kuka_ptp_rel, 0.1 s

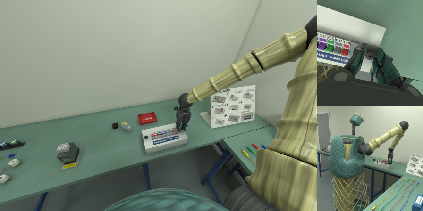R joints 146 42 12 129 -73 -44 53, 552 -321 91, -1 -1 -100, -2 -100 1, 28. Torso joints 674. Base. Camera 133 -26 674, 75 -23 -62, -30 -96 0

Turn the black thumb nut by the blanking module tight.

PTP_REL {A1 -0.15, A2 -0.09, A3 0.09, A4 -0.06, A5 0.02, A6 0.03, A7 0.05}
GRIP(35.8)
